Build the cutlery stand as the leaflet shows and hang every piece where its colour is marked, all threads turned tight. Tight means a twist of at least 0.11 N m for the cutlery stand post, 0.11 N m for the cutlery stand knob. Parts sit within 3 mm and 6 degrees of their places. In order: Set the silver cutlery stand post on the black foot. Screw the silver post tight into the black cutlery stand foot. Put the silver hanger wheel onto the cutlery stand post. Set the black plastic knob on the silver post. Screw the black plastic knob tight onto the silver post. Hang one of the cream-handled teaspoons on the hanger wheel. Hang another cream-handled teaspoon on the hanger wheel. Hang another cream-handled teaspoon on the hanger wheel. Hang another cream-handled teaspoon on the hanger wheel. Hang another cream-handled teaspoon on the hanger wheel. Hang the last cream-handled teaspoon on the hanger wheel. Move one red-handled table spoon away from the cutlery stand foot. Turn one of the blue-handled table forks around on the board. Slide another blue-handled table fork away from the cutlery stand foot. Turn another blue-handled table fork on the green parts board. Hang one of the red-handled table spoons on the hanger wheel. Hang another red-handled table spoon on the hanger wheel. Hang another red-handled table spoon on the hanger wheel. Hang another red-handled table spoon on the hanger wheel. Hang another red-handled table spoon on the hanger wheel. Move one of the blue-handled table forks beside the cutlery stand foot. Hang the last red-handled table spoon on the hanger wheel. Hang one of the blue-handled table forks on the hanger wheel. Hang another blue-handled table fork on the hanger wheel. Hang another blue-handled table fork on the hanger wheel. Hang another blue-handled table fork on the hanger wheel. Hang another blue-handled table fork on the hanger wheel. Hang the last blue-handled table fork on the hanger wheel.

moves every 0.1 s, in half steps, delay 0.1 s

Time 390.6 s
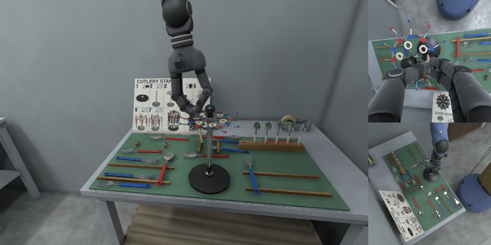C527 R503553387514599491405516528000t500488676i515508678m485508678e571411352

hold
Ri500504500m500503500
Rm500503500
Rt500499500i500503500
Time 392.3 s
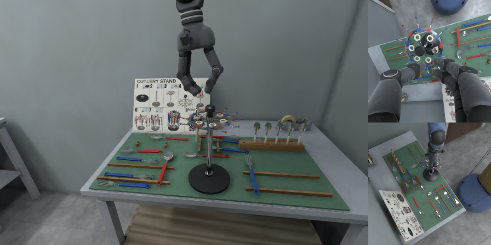C527 R511538393512599493413514546017t500480676i515519678m485519678e577404344

R601492559507550500500e539512459
R601510562508552501500e533526468
R598530559510552500500e529538476
R594544557510552500500e524546485
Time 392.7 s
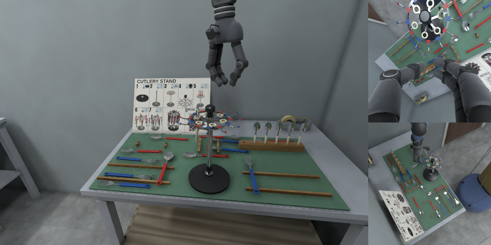C527 R534538407507600494436509576017t500479676i515519678m485519678e586406335

R588560552508552501500e518554494
R584572550508552501500
R579584546508552501500
R571588542508552501500
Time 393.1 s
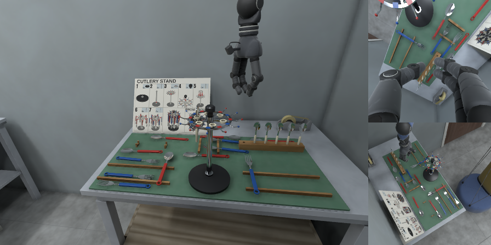C527 R553552419504600496471505596017t500479676i515519678m485519678e589416333

R562592536508548501500e501572512
R554592532507544502500e495568516
R541584525506536501500e493562518
R524570515506524501500e494556512
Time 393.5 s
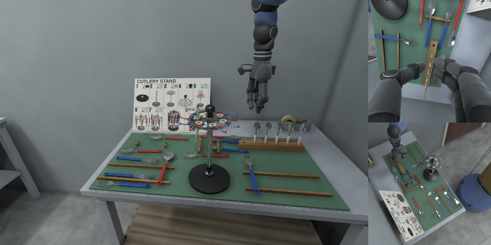C527 R567572427500600498506502600017t500479676i515519678m485519678e590430336

R509550506504512499500e493540510
R502532499
hold
R496502498
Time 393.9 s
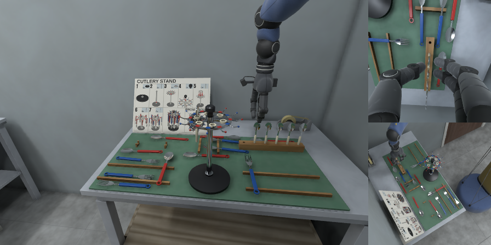C527 R570582429500600499514501599017t500479676i515519678m485519678e588438337

hold
R496498498
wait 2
R498504497
R496514495500502500500
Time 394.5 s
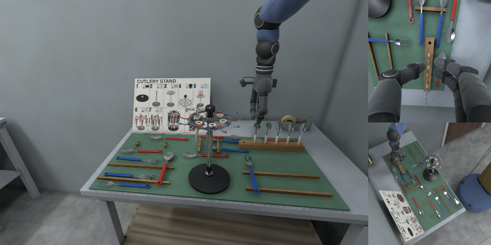C527 R570582429500600500514500599017t500479676i515519678m485519678e589438337

R495524496
R496528498
R496526498
R498518497
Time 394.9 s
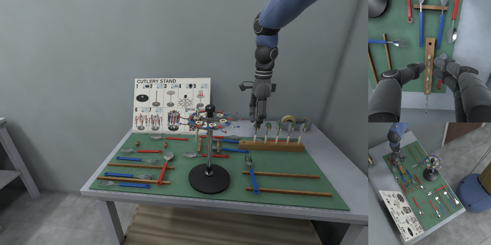C527 R570587429500600500515500599017t500479676i515519678m485519678e588442338

R499506498
hold
hold
R496496498t500504500i500496500m500497500
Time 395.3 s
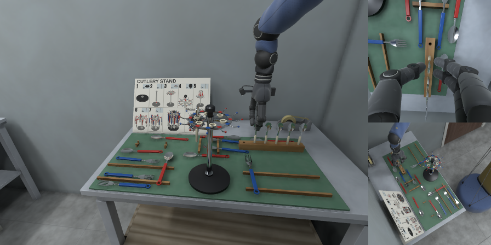C527 R570590429500600500515500599017t500479676i515519678m485519678e587444339

Rm500496500
Rt500505500i500495500
Rt500505500i500495500m500496500
Rt500504500i500495500m500496500
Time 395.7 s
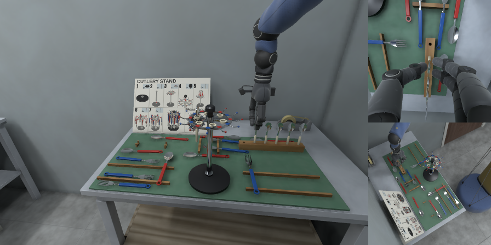C527 R569590429500600500515500599009t500484676i515515678m485516678e587444339

Rt500505500i500495500m500496500
Rt500505500i500495500m500496500
Ri500495500m500496500
R499494498t500503500m500496500
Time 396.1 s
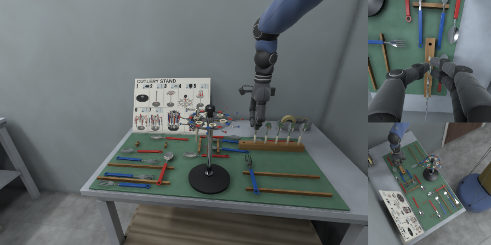C527 R569590429500600500515500599000t500490677i515510678m485511678e587444339

R499486498t500501500i500499500m500500499
R498474497t500506497i500496498m500497498e500492500
R496458498t500511495i500492496m500494497e501480502
R497448500t500514493i500490495m500490496e503476498
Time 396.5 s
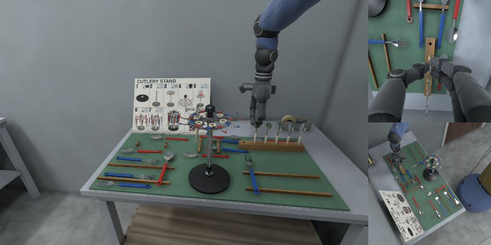C527 R570587428500600500515500599000t500491676i515508678m485511677e588442338

R497454500e503482498
R499470496i500490496e503494500
R500480500500500500500
hold
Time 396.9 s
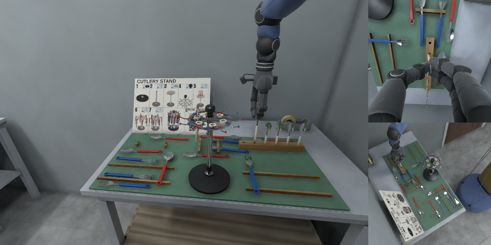C527 R570579428500600500515500599000t500492676i515508678m485510677e589437336

hold
hold
R490480497500498500500
R482462499
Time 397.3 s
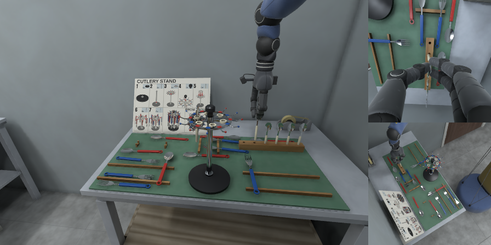C527 R570579429500600500515500599000t500492676i515508678m485510677e589437336

R464438502500496500500
R448420501500492500500e495462504
R430404500500488500500e490450507
R418398496500488500500e487448510
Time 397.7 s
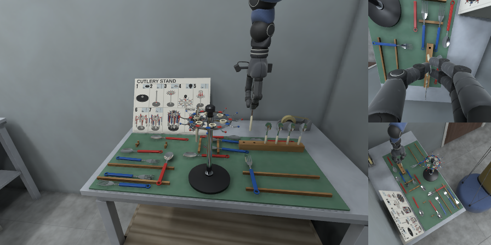C527 R561565429500600501510499599000t500492676i515508678m485509677e590431335

R414398491498488501500
R412400485498488501500
R412406475497488500500
R411406467498486501500e490452500
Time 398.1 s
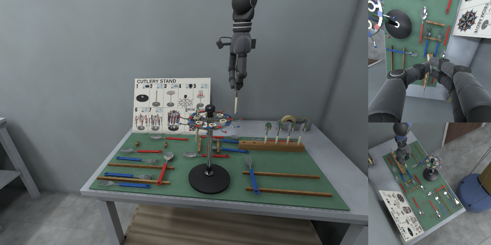C527 R543544427500600502501498600000t500492676i515508678m485509677e589419335

R413412453498486501500e492452496
R414418441498488501500e497458490
R419430428498488501500
R427440418498488501500
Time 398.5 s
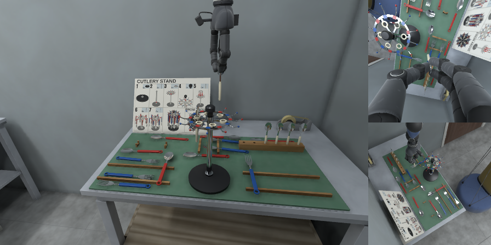C527 R525526416500600502491498600000t500492676i515508678m485509677e588408333

R441462410497488500500
R455484412496490501500e517494475
R471508427497492502500e515504479
R483522450498494501500
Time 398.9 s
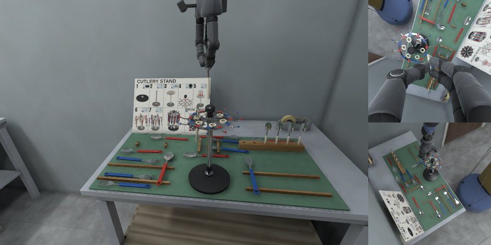C527 R514520398500600502483498599000t500492676i515508678m485509677e590404328

R491528474
R494522489
R496510498498500501500
R496500498
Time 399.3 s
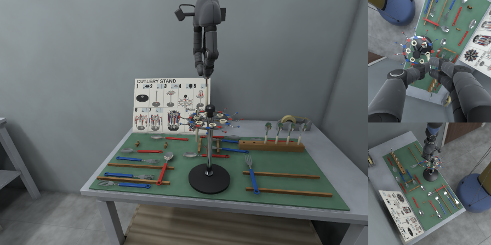C527 R513525393499600501481499598000t500492676i515508678m485509677e591407327

hold
hold
hold
R499500498500504500500
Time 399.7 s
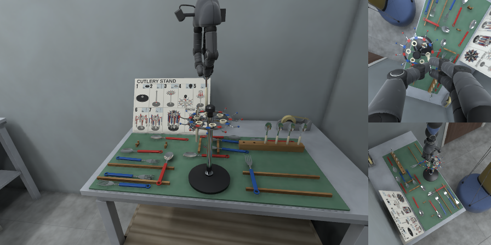C527 R513525393499600501481499598000t500492676i515508678m485509677e592407327

R500504500497508500500
R501506502497508500500
R501504502499508498500i500489495m500492497
R500504500
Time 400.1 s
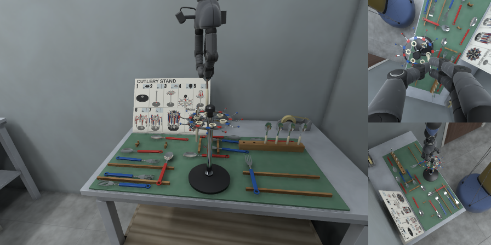C527 R513527394499600499486500599000t500492676i515508678m485509677e591408327

R498506497500502500500
R498506497
R496506498
R496506498
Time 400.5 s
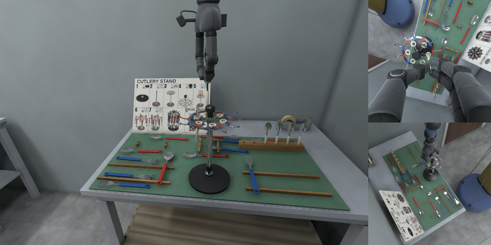C527 R513529394499600499488501599000t500492676i515508678m485510677e591409328

R498506497
R498504497
hold
hold
